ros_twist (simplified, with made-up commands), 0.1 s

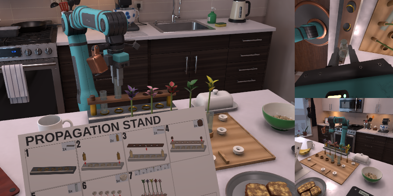R 402 124 155, 0 0 -100, 87 50 0, 27. Camera 1488 79 582, -90 14 -42, 15 99 -1

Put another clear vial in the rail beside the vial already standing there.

twist: {linear: {x: 0.000, y: 0.000, z: -0.090}, angular: {x: 0.00, y: 0.00, z: 0.00}}
gripper: {position: 0.025}
